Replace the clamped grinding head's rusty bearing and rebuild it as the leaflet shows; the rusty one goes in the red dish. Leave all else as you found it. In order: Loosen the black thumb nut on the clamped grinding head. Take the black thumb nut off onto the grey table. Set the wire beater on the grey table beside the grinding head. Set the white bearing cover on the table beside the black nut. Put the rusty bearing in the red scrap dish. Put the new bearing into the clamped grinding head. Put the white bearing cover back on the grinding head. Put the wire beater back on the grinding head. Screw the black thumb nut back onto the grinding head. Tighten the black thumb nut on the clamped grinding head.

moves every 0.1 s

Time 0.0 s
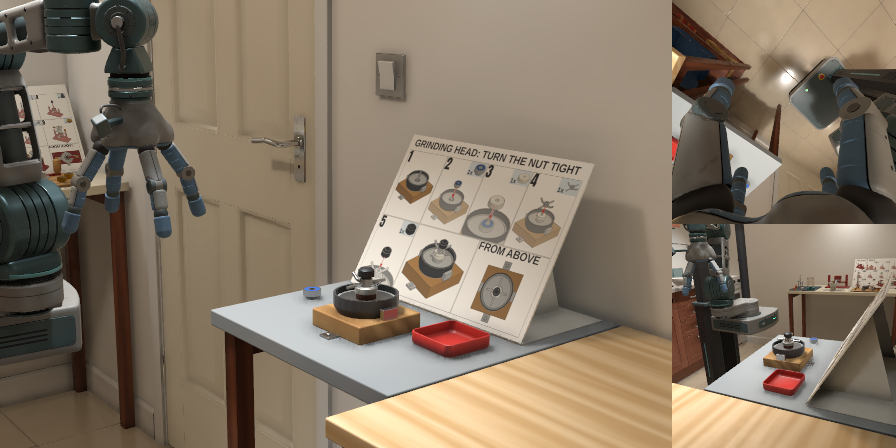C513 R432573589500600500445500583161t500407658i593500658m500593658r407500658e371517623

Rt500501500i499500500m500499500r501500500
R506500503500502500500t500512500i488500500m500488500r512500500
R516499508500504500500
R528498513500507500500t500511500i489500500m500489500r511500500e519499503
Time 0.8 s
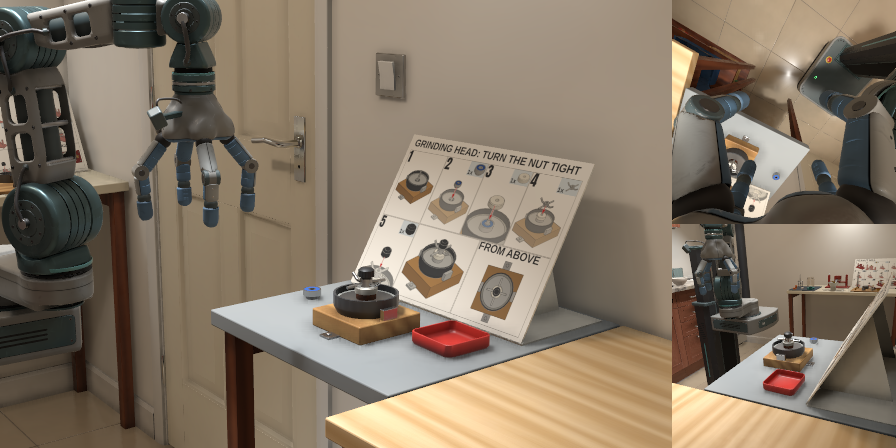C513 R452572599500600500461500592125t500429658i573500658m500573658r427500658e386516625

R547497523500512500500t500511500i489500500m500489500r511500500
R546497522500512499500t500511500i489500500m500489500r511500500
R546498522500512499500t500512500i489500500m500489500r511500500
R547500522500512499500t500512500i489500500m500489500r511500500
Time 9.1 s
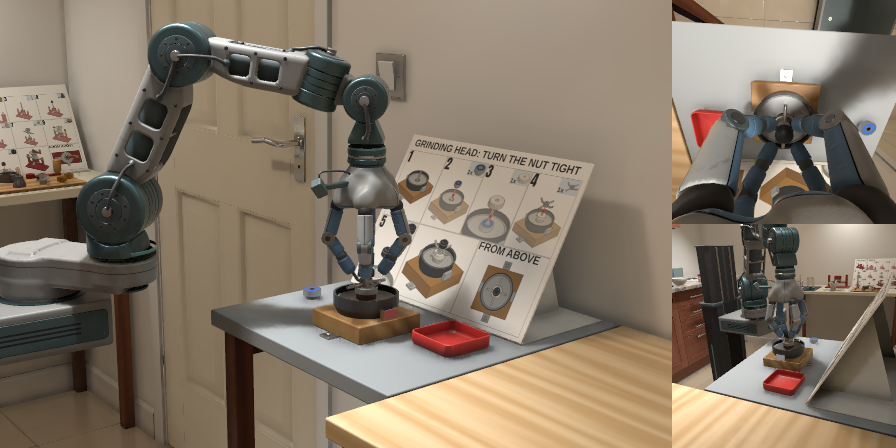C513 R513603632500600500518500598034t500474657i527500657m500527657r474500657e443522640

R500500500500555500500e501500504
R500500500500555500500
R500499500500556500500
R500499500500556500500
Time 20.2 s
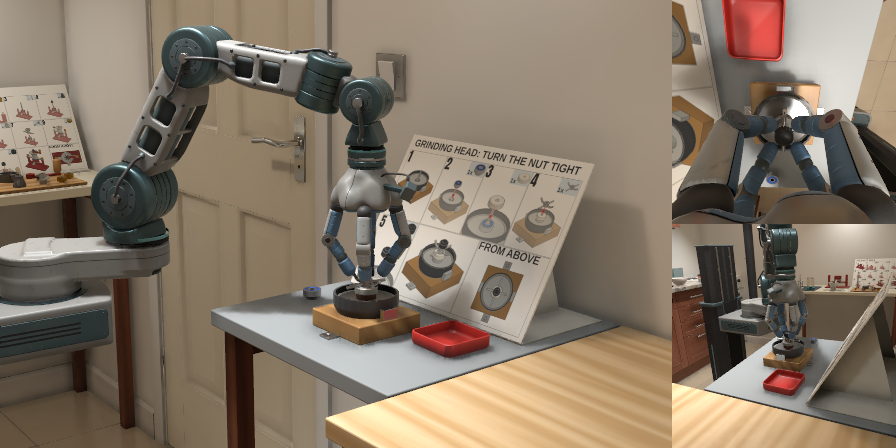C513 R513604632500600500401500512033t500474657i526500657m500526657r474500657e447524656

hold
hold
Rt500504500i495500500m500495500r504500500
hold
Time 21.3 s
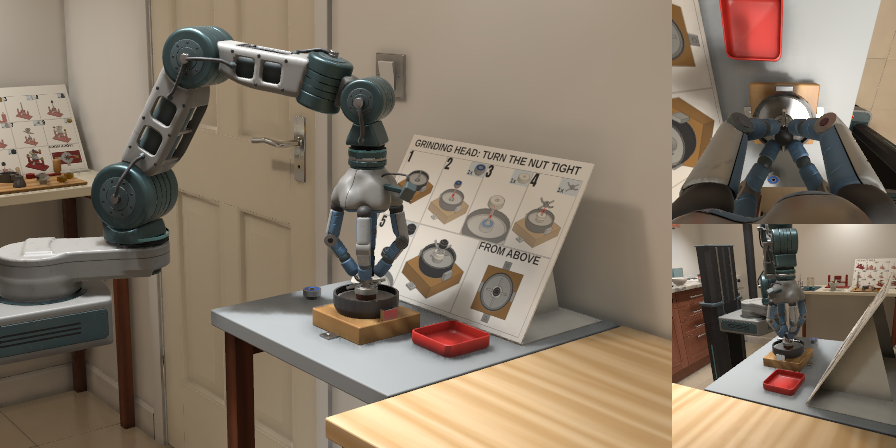C513 R513604632500600500401500512022t500480657i520500657m500520657r479500657e447524656

Rt500515492i478500487m500477487r521500488
R500500500500497500500i478500488m500478488
R500499500500478500500
R500499500500457499500
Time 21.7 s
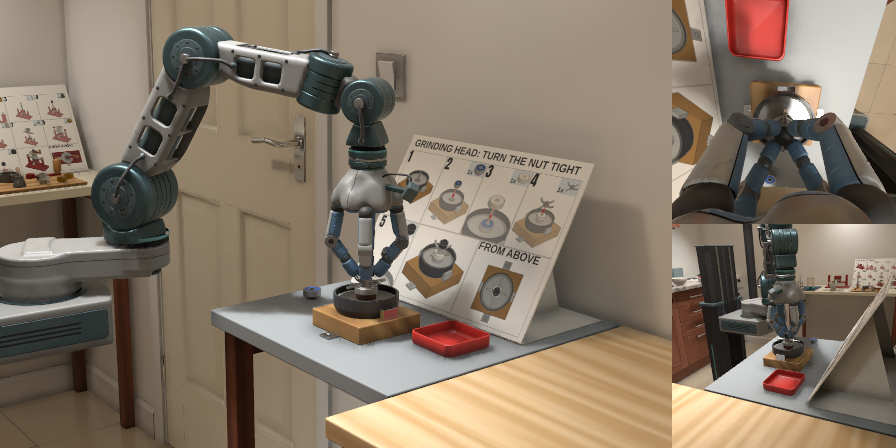C513 R513604632500600500400500507020t500481657i519500657m500520657r480500657e447524655

R500499500500446499500
R500498500500444500500
R500498500500444500500
R500498500500444500500
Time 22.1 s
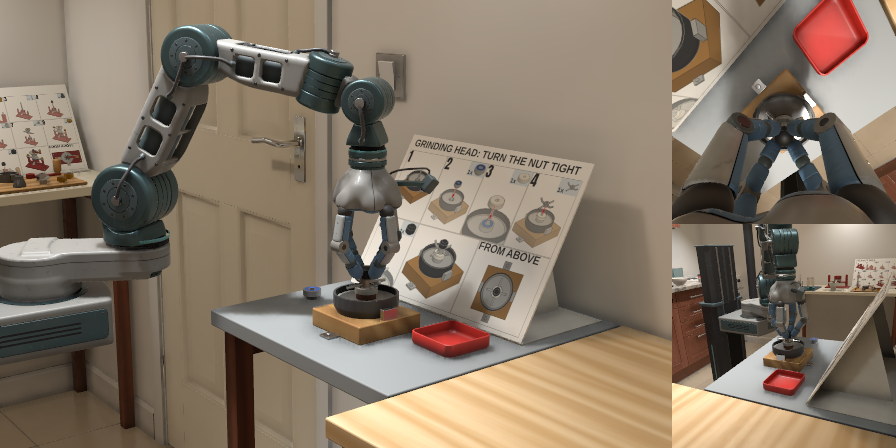C513 R513604632500600500430500428020t500481657i519500657m500520657r480500657e446523654

R500497500500444500500
R500497500500444500500
R500497500500444500500
R500497500500444500500
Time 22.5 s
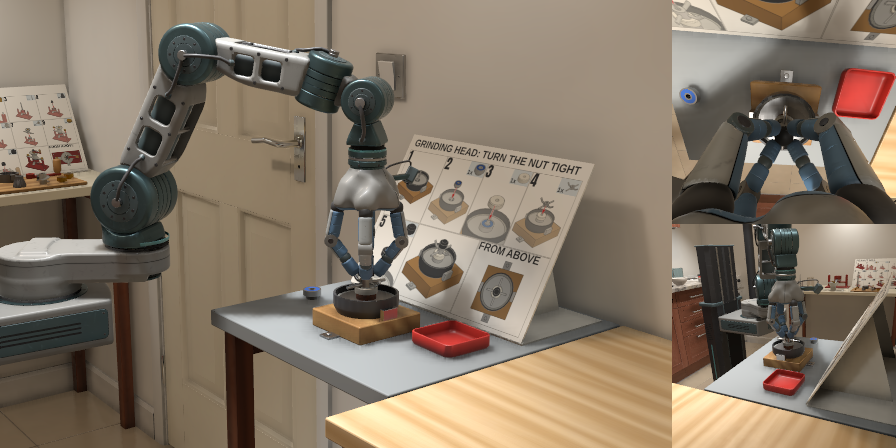C513 R513604632500600500504500400020t500481657i519500657m500520657r480500657e445522652

R500498500500444500500e497498489
R500498500501444500500
R500497500501444500500
R500497500500445500500
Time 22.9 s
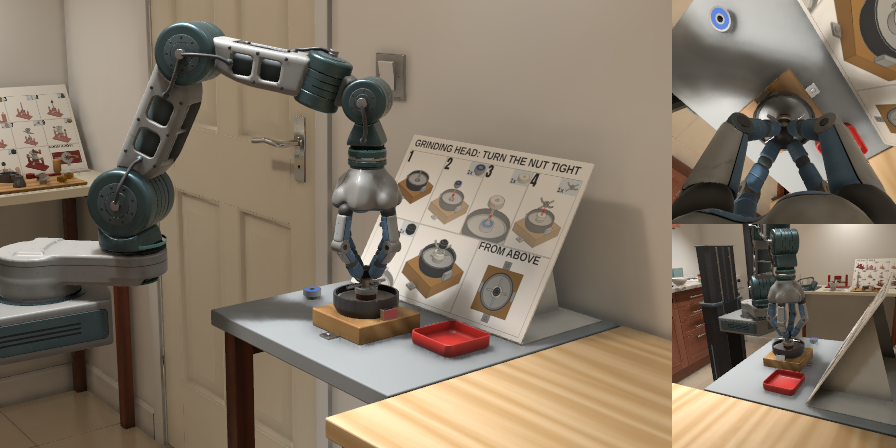C513 R513604632500600500575500434020t500481657i519500657m500520657r480500657e445521648

R500497500500444500500
R500498500500444500500
R500498500500444500500
R500497500500444500500
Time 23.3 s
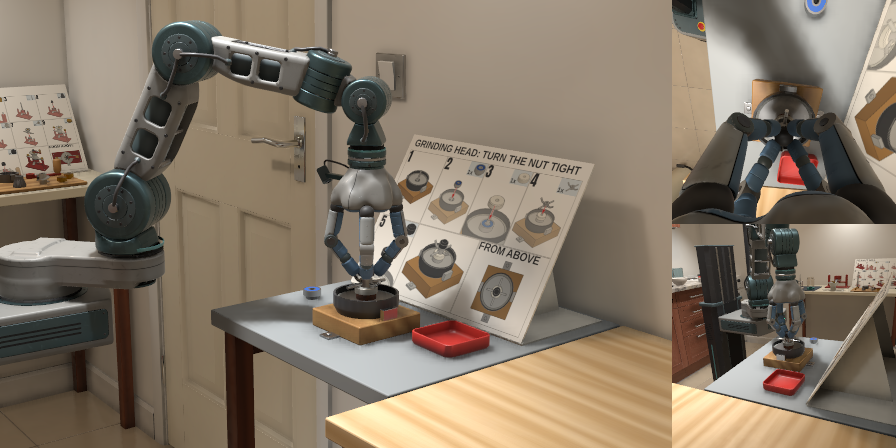C513 R513604632500600500600500509020t500481657i519500657m500520657r480500657e444521645

R500497500500444500500
R500498500500445500500
R500498500500445500500
R500497500500444500500
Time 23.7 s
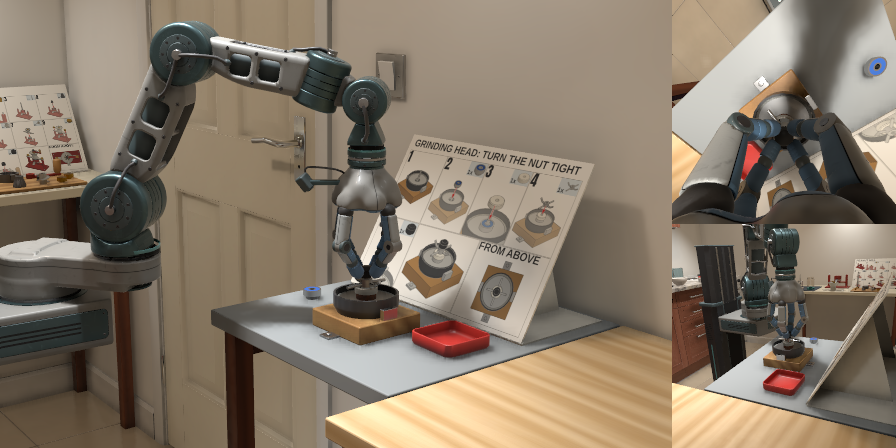C513 R513604632500600500562500578020t500481657i519500657m500520657r480500657e443521642

R500497500500444500500
R500498500500444500500
R500498500500444500500
R500497500500444500500
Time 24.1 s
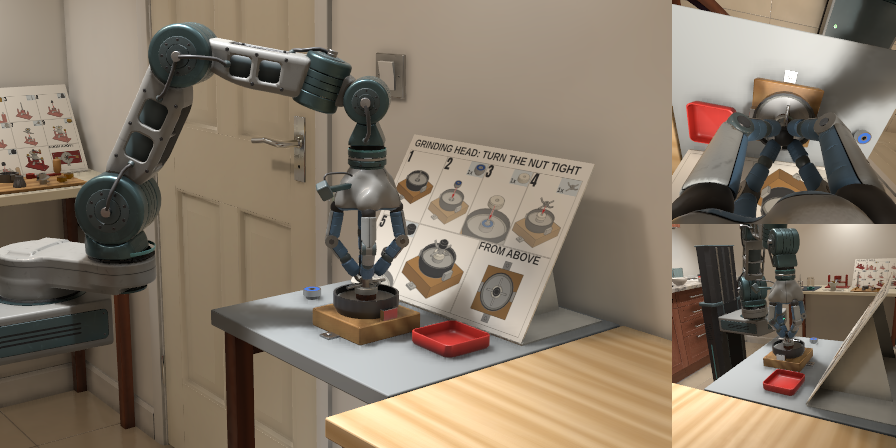C513 R513604632500600500486500599020t500481657i519500657m500520657r480500657e443522639

R500497500500444500500
R500498500500444499500
R500498500500444499500
R500497500500448500500
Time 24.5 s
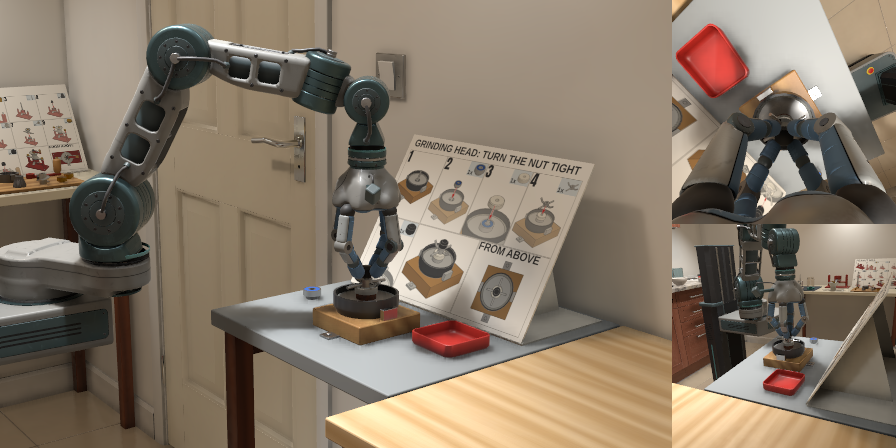C513 R513604632500600500425500566020t500481657i519500657m500520657r480500657e443522636

R500497500500467500500
R500498500500487500500
hold
hold
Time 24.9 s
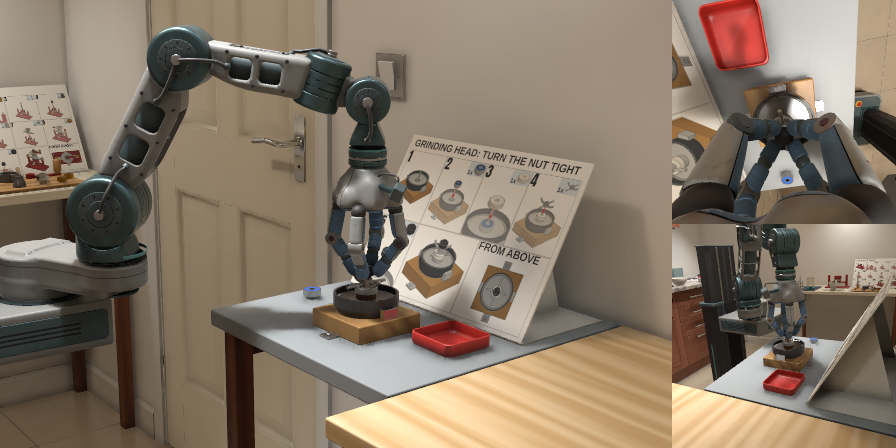C513 R513604632499600500405499531020t500481657i519500657m500520657r480500657e443523636

R500496500t500510496i484500492m500483492r516500492
Rt500503499i494500498m500494498r505500498
R500495500t500499500i501500500m500501500r499500500
R500494500500504499500t500497500i503500500m500503500r497500500
R500496500500523499500t500496499i504500499m500504499r496500499
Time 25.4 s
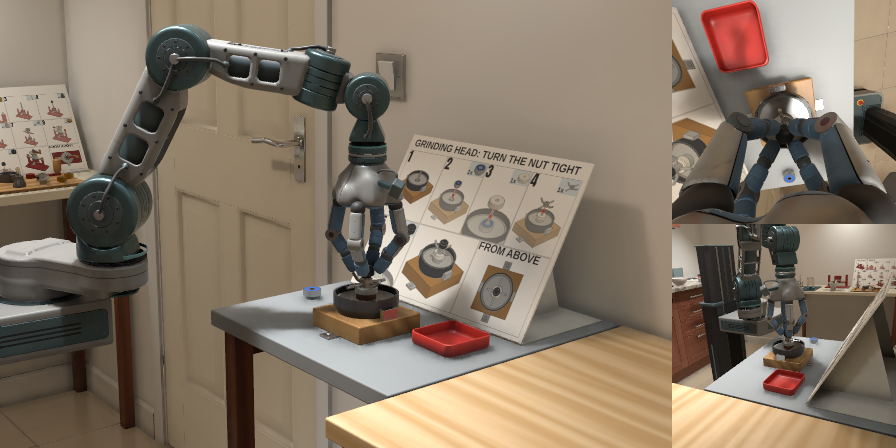C513 R513602632501600500407501537025t500479657i521500657m500522658r478500657e442522636

R499499501500543500500
R500501501500553501500t500497500i504500500m500503500r497500500
R499500500500555501500t500498501r498500501
R499501500500556500500t500498501
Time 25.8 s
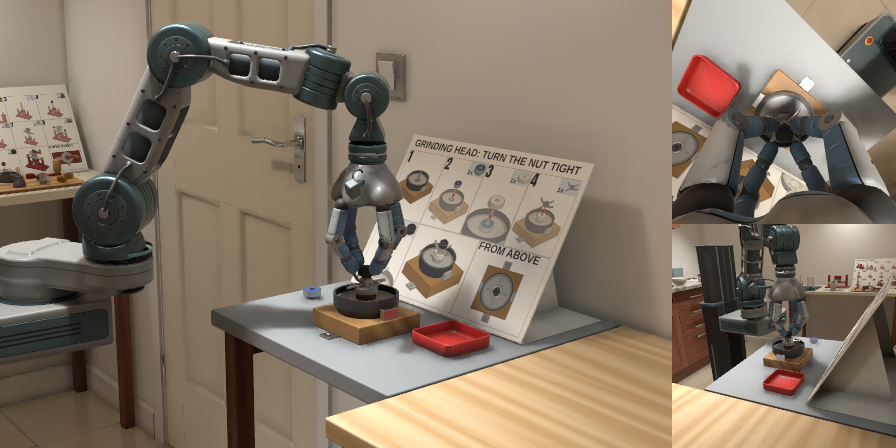C513 R513602632500600500458500591032t500475657i525500657m500525657r475500657e443522638

R500500500500556500500m500501500e500500503
R500500500500556500500r499500500
R500500499500556500500
R500500501500556500500
